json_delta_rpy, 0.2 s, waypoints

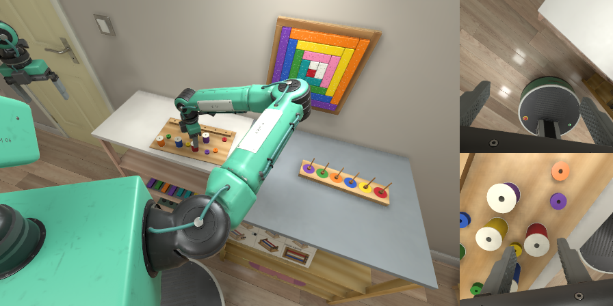R 564 -237 71, 0 1 -100, -97 -25 0, 50. L 637 239 296, 0 0 -100, 0 -100 0, 110. Base. Camera -77 -271 753, 62 -13 -77, -17 -98 2

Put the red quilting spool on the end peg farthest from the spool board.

{"right": {"position": {"x": -0.2, "y": -0.5, "z": -18.6}, "rotation": {"roll": 0.1, "pitch": 0.0, "yaw": 0.0}}, "left": {"position": {"x": 0.4, "y": -0.2, "z": -0.2}}}
